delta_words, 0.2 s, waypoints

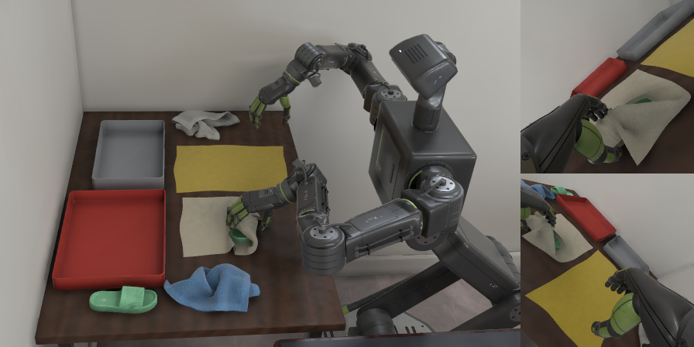R 88 979 1715, -1 100 0, -95 -1 -33, 69, tips 15 5 124, 21 89 126, 4 89 125, -13 89 121, -27 92 108. L 26 1101 1386, -27 96 -1, 96 27 1, 65, tips 15 -7 125, 21 -87 125, 4 -87 125, -13 -87 121, -28 -88 109. Base. Camera 1935, 3 56 83, 100 -6 0

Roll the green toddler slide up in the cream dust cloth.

R right 0 open 1t500501500i500499500m501500500r500499500l500500500 L left 2 down 4 near 1 cw 1 tipright 3 open 4t500502500i500497500m500497500r500498500l500496499 B500500500
